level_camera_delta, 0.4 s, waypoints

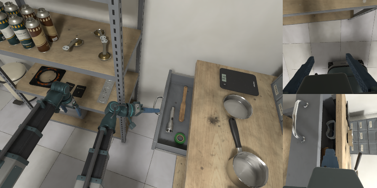R 126 790 470, 92 34 21, 37 -92 -16, 0. L -360 948 534, 0 100 0, 97 0 -25, 80. Camera 1653, 5 81 59, 100 -6 0

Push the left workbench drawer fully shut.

R481498497494508498500 L500500500500500500500
